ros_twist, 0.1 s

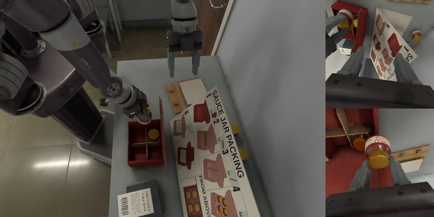R 414 -57 166, 32 22 -92, -52 85 2, 43. L 514 50 315, 19 -37 -91, 88 47 0, 66. Base. Camera 572 -323 734, -16 46 -87, 94 33 1

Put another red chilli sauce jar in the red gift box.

right_twist: {linear: {x: 0.155, y: -0.223, z: -0.036}, angular: {x: 0.02, y: -0.11, z: -0.70}}
right_gripper: {position: 0.033}
left_twist: {linear: {x: 0.000, y: 0.000, z: 0.000}, angular: {x: 0.00, y: 0.00, z: 0.00}}
left_gripper: {position: 0.066}
cmd_vel: {linear: {x: 0.000, y: 0.000}, angular: {z: 0.00}}
